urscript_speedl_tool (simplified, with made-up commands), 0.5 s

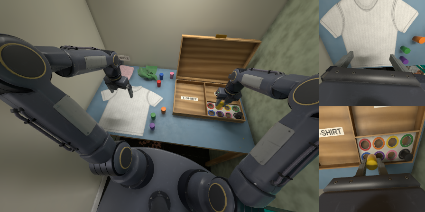R 367 596 397, 0 100 0, 99 0 -14, 31. L -215 532 431, 0 100 0, 96 0 -29, 110. Base. Head 17 57. Camera 706, 0 84 54, 100 0 0

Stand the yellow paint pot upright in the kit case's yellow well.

right: speedl(in_tool([0.063, 0.148, 0.029, 0.00, 0.00, 0.00]), a=5)
right: rq_move(192)
left: speedl(in_tool([0.000, 0.001, 0.000, 0.00, 0.00, 0.00]), a=5)
left: rq_move(0)
set_base([0.000, 0.000, 0.000])
set_head([0.00, 0.00])
